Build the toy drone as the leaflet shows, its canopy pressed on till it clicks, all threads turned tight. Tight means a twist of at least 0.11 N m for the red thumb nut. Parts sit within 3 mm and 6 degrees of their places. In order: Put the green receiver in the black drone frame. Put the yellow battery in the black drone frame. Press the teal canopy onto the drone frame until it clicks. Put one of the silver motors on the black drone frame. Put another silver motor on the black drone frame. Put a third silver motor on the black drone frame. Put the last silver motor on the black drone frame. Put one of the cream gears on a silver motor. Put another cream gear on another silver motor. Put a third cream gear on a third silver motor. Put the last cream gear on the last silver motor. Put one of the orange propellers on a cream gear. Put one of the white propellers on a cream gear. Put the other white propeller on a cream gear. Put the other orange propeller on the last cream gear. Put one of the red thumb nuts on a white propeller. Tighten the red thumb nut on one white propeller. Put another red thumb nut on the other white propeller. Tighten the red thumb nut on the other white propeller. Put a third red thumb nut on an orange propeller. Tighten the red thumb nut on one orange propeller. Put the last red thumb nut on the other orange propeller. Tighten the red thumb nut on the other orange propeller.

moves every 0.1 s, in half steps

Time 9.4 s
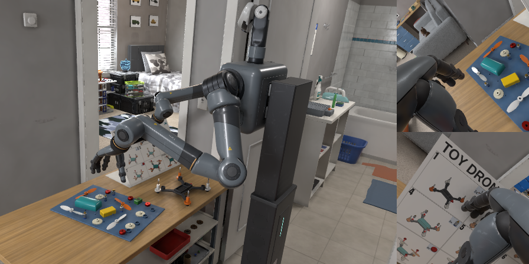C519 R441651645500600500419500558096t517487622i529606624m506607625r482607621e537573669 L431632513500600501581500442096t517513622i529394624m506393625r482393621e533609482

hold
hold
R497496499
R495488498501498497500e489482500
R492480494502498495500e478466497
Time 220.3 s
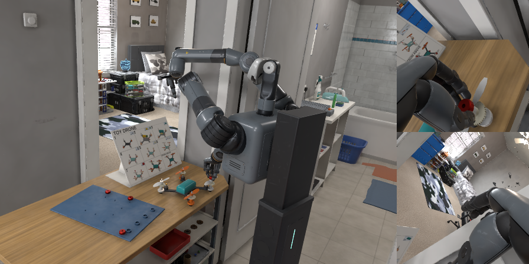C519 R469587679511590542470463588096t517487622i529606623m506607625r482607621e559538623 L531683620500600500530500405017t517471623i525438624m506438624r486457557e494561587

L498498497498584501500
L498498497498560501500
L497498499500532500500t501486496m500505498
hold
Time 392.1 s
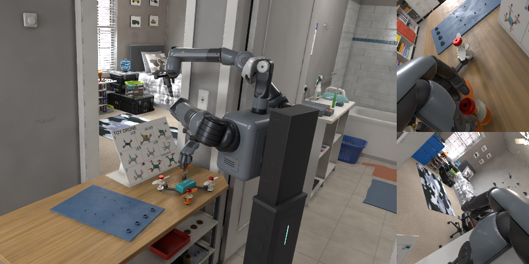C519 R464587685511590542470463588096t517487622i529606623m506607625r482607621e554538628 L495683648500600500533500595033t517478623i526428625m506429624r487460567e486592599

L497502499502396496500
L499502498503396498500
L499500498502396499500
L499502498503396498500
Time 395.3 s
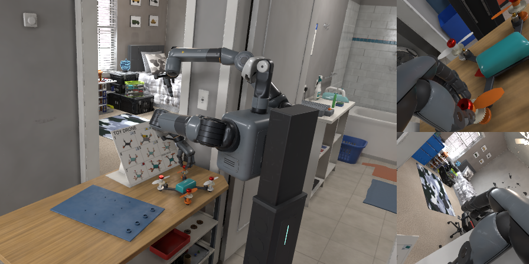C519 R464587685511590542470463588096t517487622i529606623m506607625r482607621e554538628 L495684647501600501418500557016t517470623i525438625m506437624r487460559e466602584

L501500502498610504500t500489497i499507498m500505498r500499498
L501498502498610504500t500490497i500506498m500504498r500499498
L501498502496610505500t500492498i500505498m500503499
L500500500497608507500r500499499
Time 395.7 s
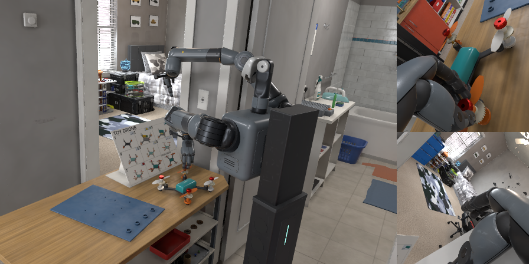C519 R464587685511590542470463588096t517487622i529606623m506607625r482607621e554538628 L495684648501600500487500599017t517471623i525438624m506437624r487459557e482601596

L500498500499608506500t500489497i500506498m500504499
L500498500498610504500t500486496i499507498m500505498r500499499e522444512
L500498500498610504500t501485496m500506498
L499498498498608504500
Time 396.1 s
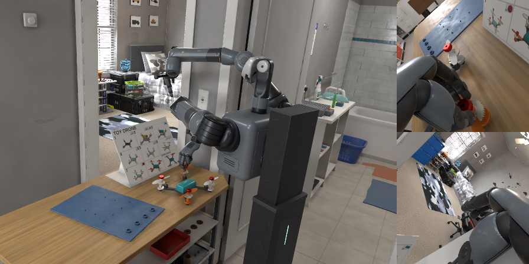C519 R464587685511590542470463588096t517487622i529606623m506607625r482607621e554538628 L495684648500600500565500576017t517471623i525438624m506437624r486458556e486591599

L499498498498608504500i499508498
L499498498499608503500
L499498498499608503500
L501498497498608504500t500488497i499507498m500505498
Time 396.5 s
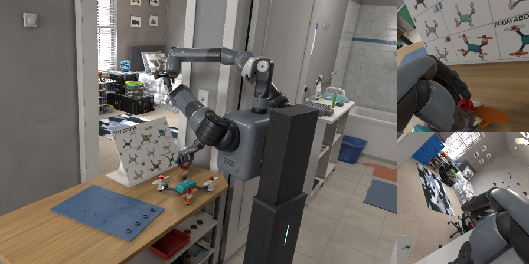C519 R464587685511590542470463588096t517487622i529606623m506607625r482607621e554538628 L495684647500600500600500504017t518471623i525438625m506437624r486458556e485577596

L502498499497608502500t500489497
L502498499498608501500t500490497i500506498m500504498e481442470
L501498497499608503500
L501500497499608503500t500491498
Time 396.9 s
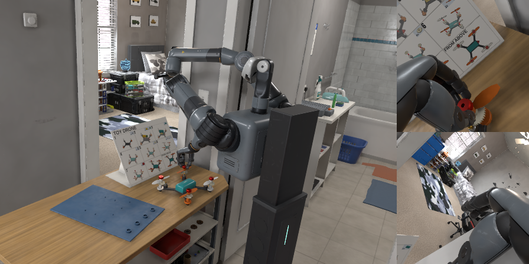C519 R464587685511590542470463588096t517487622i529606623m506607625r482607621e554538628 L495685647499600500577500436017t517471623i525437625m506436624r486458556e481565591

L501500497498604501500t500490498
L501498497498586501500t500488497i499507498m500506498
L501500497498560501500t500487497i499508498
L499500498500532500500
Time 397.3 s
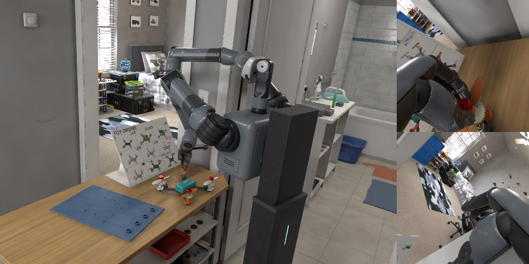C519 R464587685511590542470463588096t517487622i529606623m506607625r482607621e554538628 L496685647499600500520500402017t517470623i525437625m506436624r486458556e476560585

Lt501489497
Lt500490497i500507498m500506498
L500500500t500492498i500506498m500504499
Lt500495499i500504499m500503499
L500500500499496498500t500498500i500501500m500501500
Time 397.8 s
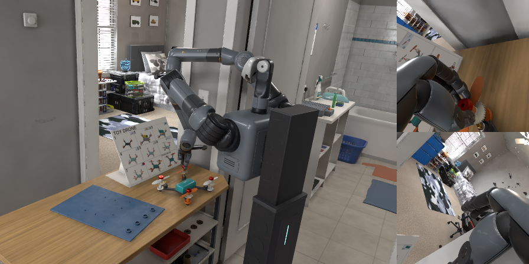C519 R464587685511590542470463588096t517487622i529606623m506607625r482607621e554538628 L496685647500600500519500402017t517471623i525437625m506436625r486458556e476560584

L500500500500492500500t501500500i500499500m500499500
L500500500500482500500t500501500i500499500m500499500
L500500500502468499500t500501500i500498500m500498500
L500500500502456499500t500502500i500498500m500498500e514506515
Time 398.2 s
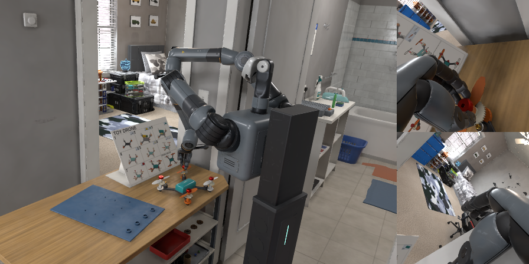C519 R464587685511590542470463588096t517487622i529606623m506607625r482607621e554538628 L496685647500600500533500406021t517472624i525435625m506434625r486458556e476561585

L500500500502448499500t500505500i501493500m500494500r500501502
L502498503502426499500t500505500i501492500r500501505
L501500502501406497500i501495500r500502506
L500500500501398497500t500502500r500502506
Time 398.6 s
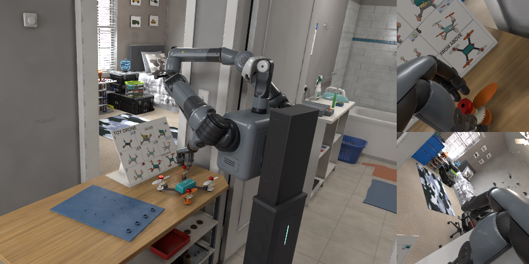C519 R464587685511590542470463588096t517487622i529606623m506607625r482607621e554537628 L495684647500600500578500437032t517477624i526428625m506429625r487459560e480565590

L498500501501394497500r500501505e527544532
L499500503502394499500r500500504
L501500502502396499500
L500500500501396497500
